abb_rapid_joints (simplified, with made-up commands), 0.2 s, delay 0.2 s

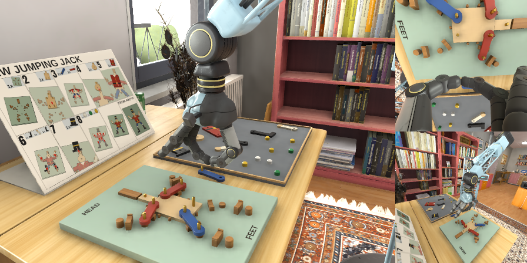R joints -30 61 -48 103 62 47 -1, 722 -55 91, 0 -2 -100, 65 -76 2, 0, tips 0 -12 158, 30 120 161, 0 8 160, -30 123 159. Torso joints 661. Base. Camera 931 579 421, -25 -90 -35, -96 28 -1
MoveAbsJ [-30.2,61.4,-48.4,102.6,61.9,46.8,-0.7], v10, fine, tool0;
g_MoveTo 0.0;
Set_thumb [0.0,-12.2,158.0];
Set_index [30.3,120.1,161.1];
Set_middle [0.0,8.5,160.2];
Set_ring [-30.3,122.7,158.7];
Set_torso [661.3];
Set_base [0.0,0.0,0.0];

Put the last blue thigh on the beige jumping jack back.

MoveAbsJ [-26.3,61.6,-48.9,104.9,64.8,42.0,-4.6], v300, fine, tool0;
g_MoveTo 14.6;
Set_thumb [0.0,-20.4,157.9];
Set_index [30.3,124.8,157.0];
Set_middle [0.0,17.5,160.1];
Set_ring [-30.3,125.1,156.5];
Set_base [0.1,0.0,0.0];
